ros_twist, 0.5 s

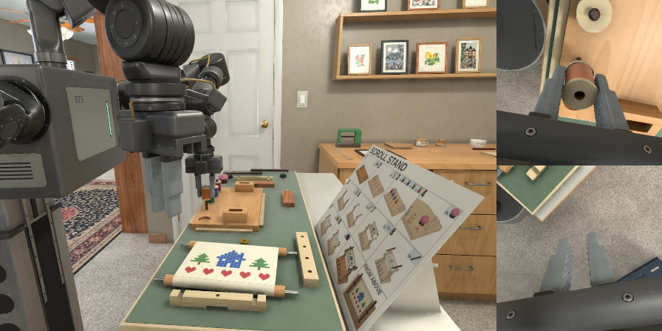R 400 -399 264, -1 0 -100, 79 -61 0, 18. L 399 107 98, 1 1 -100, 99 -14 1, 31. Base. Camera 490 -741 399, 5 97 -24, 100 -6 -1

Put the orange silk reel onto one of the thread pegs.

right_twist: {linear: {x: 0.000, y: 0.000, z: 0.000}, angular: {x: 0.00, y: 0.00, z: 0.00}}
right_gripper: {position: 0.018}
left_twist: {linear: {x: 0.000, y: 0.000, z: -0.067}, angular: {x: 0.00, y: 0.00, z: 0.00}}
left_gripper: {position: 0.000}
cmd_vel: {linear: {x: 0.000, y: 0.000}, angular: {z: 0.000}}
